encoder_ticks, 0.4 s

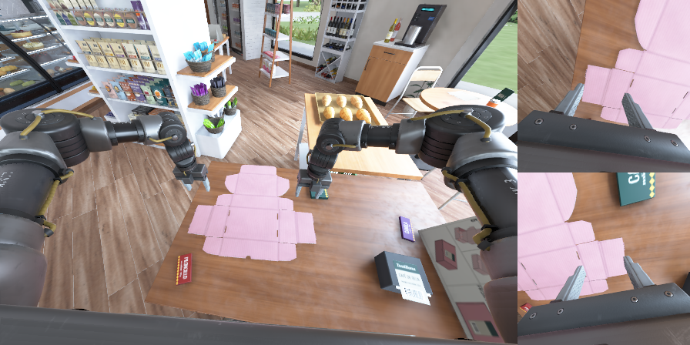R joints 93 21 -112 90 -66 4 -20, 549 -167 162, 0 5 -100, -1 -100 -5, 70. L joints 91 35 -109 88 -70 3 -37, 558 282 161, 0 -4 -100, -2 -100 4, 70. Torso joints 838. Base. Camera 130 5 733, 68 4 -73, 6 -100 0
3105,2285,771,3069,1293,2091,1819,70,3083,2441,810,3053,1253,2079,1627,70,838,0,0,2048

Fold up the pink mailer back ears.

3063,2202,760,2936,1316,2107,1781,90,3044,2355,807,2953,1275,2082,1614,90,838,0,0,2048
